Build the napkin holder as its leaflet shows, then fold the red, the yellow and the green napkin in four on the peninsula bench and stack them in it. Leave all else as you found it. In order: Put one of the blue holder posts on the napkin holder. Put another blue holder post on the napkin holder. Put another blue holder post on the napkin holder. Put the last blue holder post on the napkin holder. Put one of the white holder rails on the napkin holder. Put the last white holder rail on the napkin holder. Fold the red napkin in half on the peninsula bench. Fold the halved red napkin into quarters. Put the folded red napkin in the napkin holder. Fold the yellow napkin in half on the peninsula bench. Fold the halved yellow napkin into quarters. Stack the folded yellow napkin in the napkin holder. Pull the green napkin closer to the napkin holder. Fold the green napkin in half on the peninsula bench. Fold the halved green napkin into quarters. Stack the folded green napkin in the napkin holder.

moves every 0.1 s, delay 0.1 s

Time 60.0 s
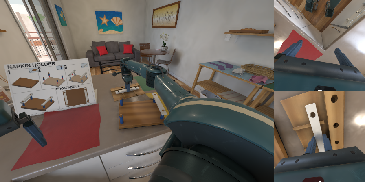C533 R482598417500600500463500593023e520541352 L432555275500600500434500425110e388514216 E451533

hold
R500502500500500500500
hold
R500500500
R500489500
R500476500
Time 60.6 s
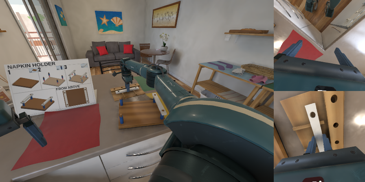C533 R482597417500600500463500593023e521541352 L432555275500600500434500425110e388514215 E451533

R500461496
R499457491500499500500
R499466483500492500500
R499480475500483500500
R499492466499476500500
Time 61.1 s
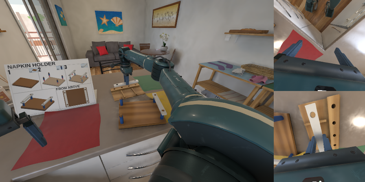C533 R482580410500600501452500588023e530533353 L432555275500600500434500425110e388514216 E451533

R498497458499472500500
R497500454499471500500
R497500452499471500500e527499497
R497501452499471500500
R497501452499471500500
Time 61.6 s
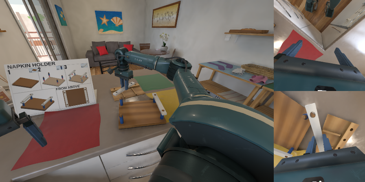C533 R480579387500600501415500552023e546534352 L432555275500600500434500425110e388514216 E451533

R497500453499471500500
R497500453499470500500
R498501453499471500500
R498501455499473500500
R498501465499478500500
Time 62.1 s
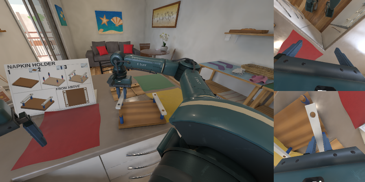C533 R479579363500600501400500503023e552535351 L432555275500600500434500425110e388514216 E451533

R498501476499484500500
R499502488499492500500
R499502495
hold
hold
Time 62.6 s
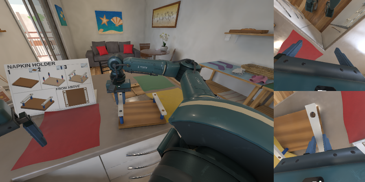C533 R478580356500600500401500488023e552535351 L432555275500600500434500425110e388514216 E451533

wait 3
R500502501
R501503502
R501505501
R500507500
R500508500
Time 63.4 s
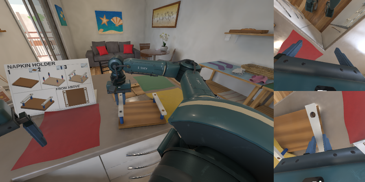C533 R478582356500600500401500488023e553536351 L432555275500600500434500425110e388514216 E451533

R500508500
R501511500
R501517500
R501519500
R501518500
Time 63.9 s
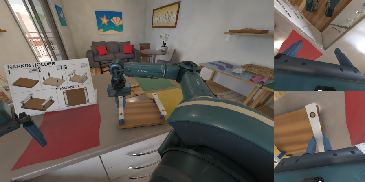C533 R478586357499600500401499488023e553537351 L432555275500600500434500425110e388515216 E451533

R501519500
hold
hold
hold
R501510500
R501503500e499496500 Le500500500
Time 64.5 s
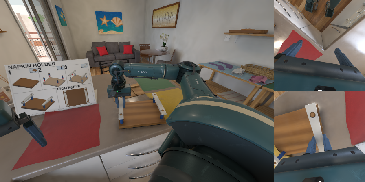C532 R478586357499600501401499488023e553537351 L432555275500600501434501425110e387515216 E451533

R498501498499498499500
R496500495499497499500
R496500495
hold
hold
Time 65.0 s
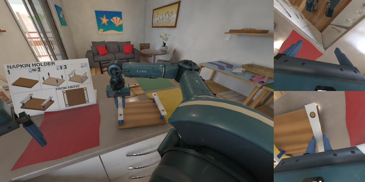C533 R477586355501600501401501486023e552536351 L432554275500600500434500425110e388514216 E451533

hold
R495500494499497501500
R491500491499495501500
R489500489499494501500
R488501488499493501500
R488501489499493500500
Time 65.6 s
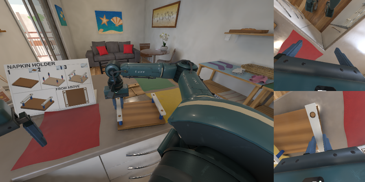C533 R475586353500600501402501480023e549536352 L432555275500600500434500425110e388514216 E451533

R489501489499493500500
R490501490499493501500
R491501490498494501500
R495501495
R499501499499499500500
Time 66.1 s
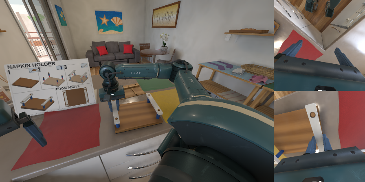C533 R470586349500600501404501471023e545536352 L432555275500600500434500425110e387514216 E451533

R501501501499501500500
hold
R501501501499500500500
hold
hold
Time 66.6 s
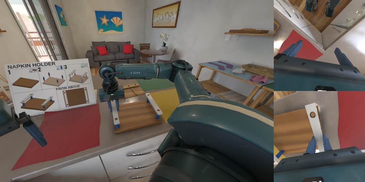C533 R471586349500600501404500471023e545536352 L432555275500600500434500425110e388515216 E451533

R502503501499502500500
R504505502499503500500
R503508502499503499500
R502512501
R501515501
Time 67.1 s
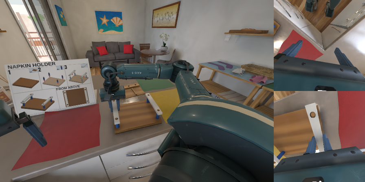C533 R471586349499600500403500474023e546536353 L432555275500600500434500425110e387515216 E451533

R501517501
R501518501
hold
hold
R501510500
R501503500
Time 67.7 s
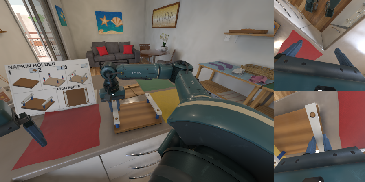C532 R471586350499600501403500475023e546536353 L432555275500600501434501425110e387515216 E451533

R501499500
R501496500
hold
R500496500500500500500
hold
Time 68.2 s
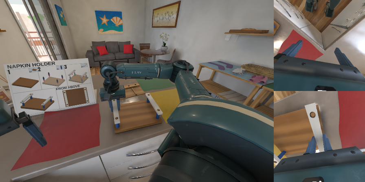C533 R472586349500600500403500475023e546536352 L432554275500600500434500425110e388514216 E451533

hold
hold
R499497500
R499495500
R500496499
hold
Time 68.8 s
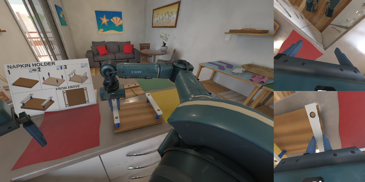C533 R471585350500600501403500475023e546536352 L432555275500600500434500425110e388514216 E451533

hold
hold
R500502499
R500506499
R500508499
R501507500499500500521
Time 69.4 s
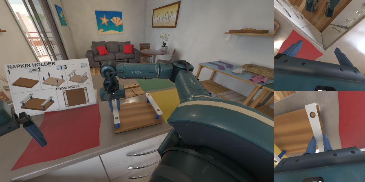C533 R471586349500600501403500475023e546536352 L432555275500600500434500425110e388514216 E451533

R501507500
hold
hold
hold
hold
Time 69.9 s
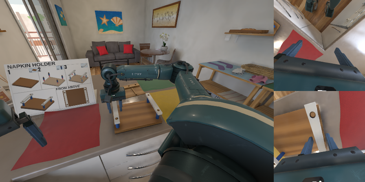C533 R472588349500600500403500475044e546537352 L432555275500600500434500425110e388515216 E451533

R500498500
R500491500
R500483500
R500474500
R499468500
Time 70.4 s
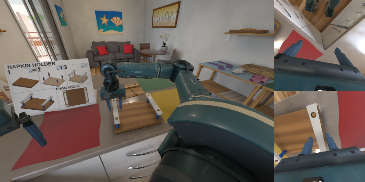C533 R472581349500600500403500475044e546535352 L432555275500600500434500425110e388515216 E451533

R499473500e497489500
R500483500e498492500
R501493501e499494499
Re500499500
hold
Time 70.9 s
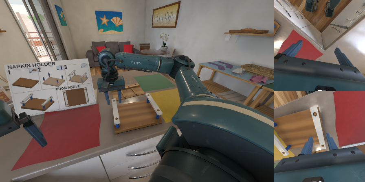C533 R472573349500600500403500475044e545531352 L432555275500600500434500425110e388514216 E451533

hold
R500501500
E501501
E518503
E547508
E582513
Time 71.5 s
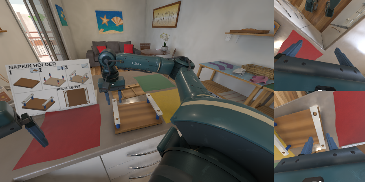C533 R476574350500600500402500478044e549533351 L434556277500600500432500427110e387515219 E453533

E611517
E625519
E621519
E599516
E563510
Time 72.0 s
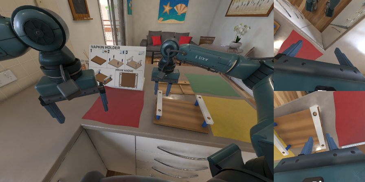C538 R545572345500600500406500534044e607531305 L470554306500600500403500475110e399513282 E486538

hold
hold
hold
hold
hold
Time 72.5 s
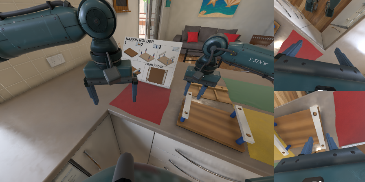C540 R562572336500600500413500549044e617530287 L482553310500600500400500491110e409513298 E495540

hold
B500500499
B499500492
B498501478
B497501460
B496502445
B495502436
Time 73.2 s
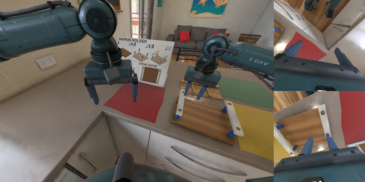C540 R562572336500600500413500549044e617530287 L482553310500600500400500491110e409513298 E495540

B494502431
B494502431
B495502436
B496502446
R499500500 B497501460
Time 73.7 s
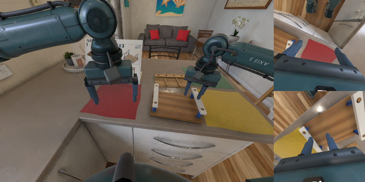C540 R562572336500600500413500549044e617530287 L482553310500600500400500491110e409513298 E495540

B498501477
hold
hold
hold
hold
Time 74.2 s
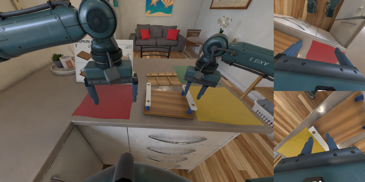C540 R562572336500600500413500549044e617530287 L482553310500600500400500491110e409513298 E495540

hold
hold
L500500502501501499500
L502501505502502498500
L503501508503503497500
L504501512505505496500e497499498
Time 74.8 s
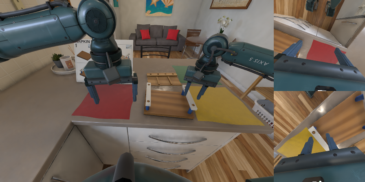C540 R562572336500600500413500549044e617530287 L483553311502600502400502493110e409513298 E495540

L505501517507507495500e495501498
L507501521509509494500e494502498
L507500524511511493500e493503497
L507499528514513493500e491503496
L507497531517514493500e491504496
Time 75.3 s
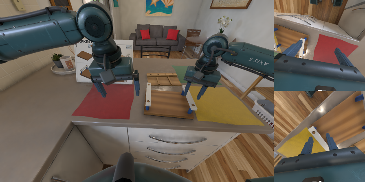C540 R562572336500600500413500549044e617530287 L486554322514598516401513510110e405514297 E495540

L507495535519516494500e490504496
L506492537521518495500e490505496
L505488539524520497500e488506495
L503485540528521499500e488506494
L501481540531522501500e487507493
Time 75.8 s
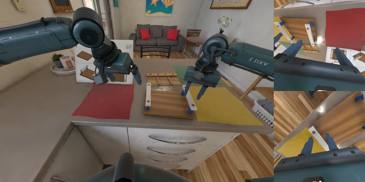C540 R562572336500600500413500549044e617530287 L489550341532584544412510546110e400517294 E495540

L499477539534523504500e486507492
L497474537536523508500e487506492
L496472533539523511500e486506491
L496470528541523514500
L494469522543522518500
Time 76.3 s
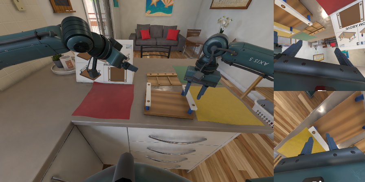C540 R562572336500600500413500549044e617530287 L488536360549550571440460570110e393520290 E495540

L494469516545521522500
L494471509547520525500
L495474502548519528500
L500479495548518529500
L510484488547518528500
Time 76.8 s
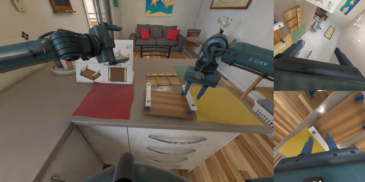C540 R562572336500600500413500549044e617530287 L486521366564511576493402520110e386523284 E495540

L519490484545518527500
L520491484543518525500
L518495485541520525500
L513505485538521527500
L508518485535521530500e505492503
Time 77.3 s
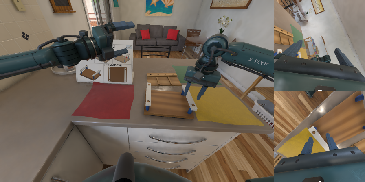C540 R562572336500600500413500549044e617530287 L494517358586495550530425441110e387524285 E495540

L501529487531521531500e504496503
L493537491526520532500e504496503
L483543494521518533500e503492501
L474546497518517534500e503492501
L466546501515516534500e503493501
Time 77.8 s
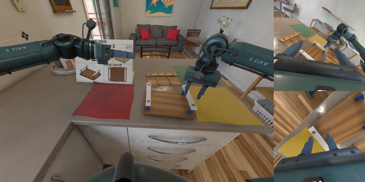C540 R562572336500600500413500549044e617530287 L490535353593531522527484405110e388521286 E495540

L459546503511514534500e504493502
L453542504508512534500e504493502
L448537505505511533500e504492501
L445531505503509531500e504493502
L444525504501507529500e503494501
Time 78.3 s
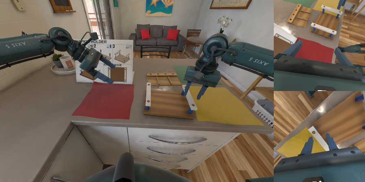C540 R562572336500600500413500549044e617530287 L467557355563577511504511401110e390518287 E495540

L445519503499505527500e503495501
L447514501498504525500e503495501
L451509500497503523500e503495501
L455504499497502520500e502496501
L461502498497501517500e502496501
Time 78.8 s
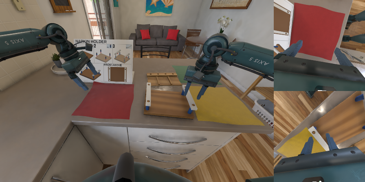C540 R562572336500600500413500549044e617530287 L439565356524597506491508401110e391515287 E495540

L467500498497501514500e502497501
L474499498497500512500e502498501
L480498498497500509500
L486499498498500506500
L492499499
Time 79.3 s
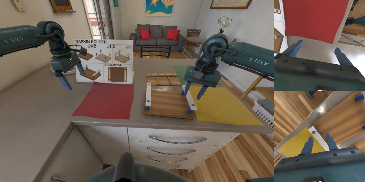C540 R562572336500600500413500549044e617530287 L424564355502600500489500401110e391514287 E495540

L497500500500500502500
hold
L501500500500500500500
hold
R497500501500501500494 L500501500500500500460
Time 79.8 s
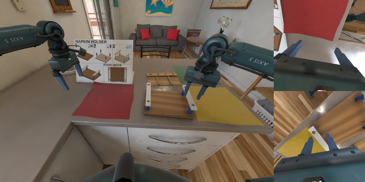C540 R562572336500600500413500549044e617530287 L423564355500600500489500401110e391514287 E495540

R486500504500506500500 L500505502500500500460
R472501509500513500500 L500509504500500500460
R458501514500519500500 L500512505500500500460
R450501516500523500500 L500513506500500500460
R446500517500524500500 L500515507500500500460
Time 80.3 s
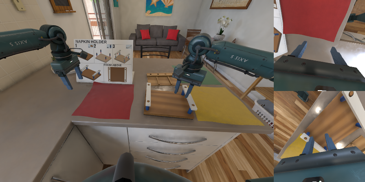C540 R546572342500600500428500569038e606529299 L423569357500600500489500401072e392516288 E495540

R446500517500525500500 L500516508500500500466
R446501518500525500500 L501519508
R446501518501525500500e452493524 L501520509
R446501517501524500500 L501520509
R446500517501524500500 L500519509
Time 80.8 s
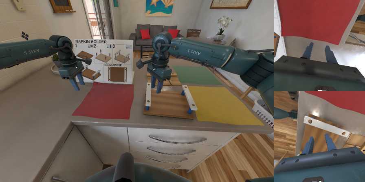C540 R518572351501600500465500594038e581526313 L423578362500600500489500401038e395521292 E495540

R446501518500525501500 L500519509
R447502518500525501500 L500519508
R452507516501523500500 L501518508
R460516513501520500500 L500516507
R475532508501512500500 L501512505500500499500
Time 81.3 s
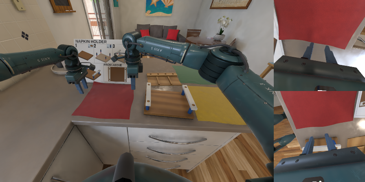C540 R492575360500600500507500600038e554527318 L423588366500600500489500401038e399526295 E495540

R489543504 L501508504
R498539501 L501506503
R500526500 L500506503
R501512500
hold
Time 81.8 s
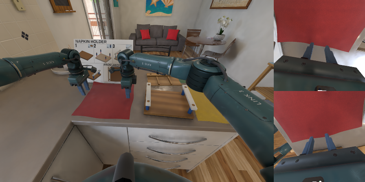C540 R489591361500600500511500599038e551535318 L423592368501600500489500401038e400528297 E495540

hold
R500500500
L500500500
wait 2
R503507505499499500500 L499508503500499500500
R506515509499498500500 L498516506500498500500
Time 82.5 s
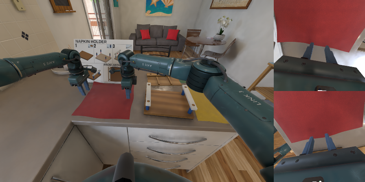C540 R489592362500600500510500599038e550536319 L423592368501600500490500400038e400529297 E495540

R506520509 L499520506
R503518505 L499518504
R501516502 L500516501
R501514500 L500513500
R500508500 L500508500
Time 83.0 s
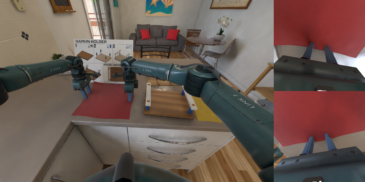C539 R491601364500600500509500600038e550540318 L423601370501600500491500400038e402533299 E495540

L500507499
hold
hold
R500504500500500500490 L500505499500500500490
R500503500500500500490 L500503500500500500490
R500503500499500500490 L500503500500500500490
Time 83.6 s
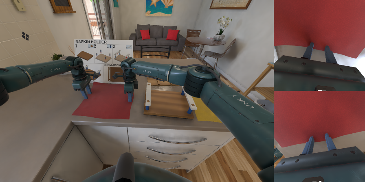C539 R491601364500600501509499600031e550540319 L423600370501600501491501400030e402533299 E495540

R501504501499500500490 L500504500500500500490
R501503501500500500490 L499503500500500500490
R500503500500500500491 L499503500500500500491
R500503500500500500492 L499503501500500500492
L500504500500500500495
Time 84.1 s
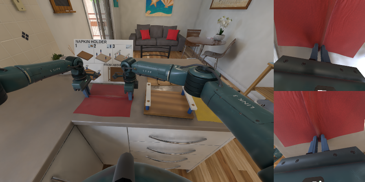C539 R491601364500600501509499600007e550540319 L423600370501600501491501400005e402533298 E495540

R500503500499500500495 L500503500
hold
hold
R500491504500500500500 L499491504
R500477508501499500500 L499477507500499500500
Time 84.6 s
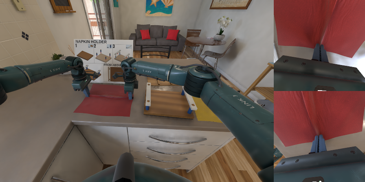C539 R491600364500600500509500600002e550540318 L423600370501600501491501400002e402533299 E495540

R500463512502499500500 L500463510501499500500
R501457513502499500500 L500456511502499500500
R500454514502499500500 L499454512502499500500
R499455515502499500500 L499455512502499500500
R500455515502499499500 L500455512502499500500
